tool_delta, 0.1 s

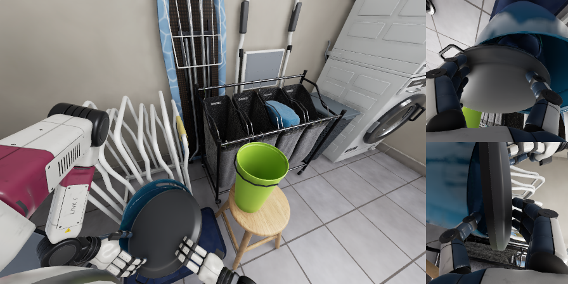R -98 646 124, -83 14 53, -22 -97 -8, 55, tips 0 -39 145, 23 34 147, 0 34 147, -23 33 147. L -300 655 122, 40 90 16, -63 14 77, 105, tips 0 64 144, 23 -60 147, 0 -59 147, -23 -64 147. Camera 1129, 0 67 74, 100 0 0

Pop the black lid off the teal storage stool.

R500499500500500500496t500506500i500501500m500501500r500501500 L501501503500501500496t500499501i500500500m500502501r500500500
